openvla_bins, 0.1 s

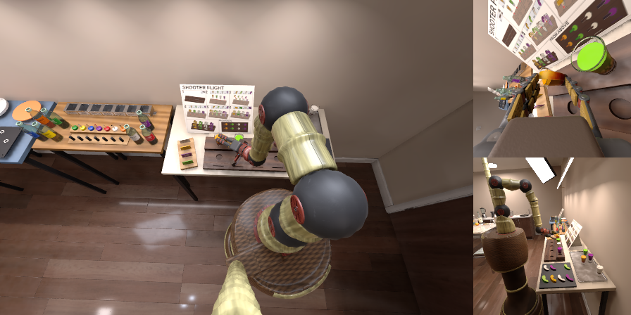R -70 -94 1040, -59 -33 74, 63 38 68, 60. Camera 1018, 0 -44 -90

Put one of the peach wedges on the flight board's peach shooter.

128 128 128 129 124 130 113
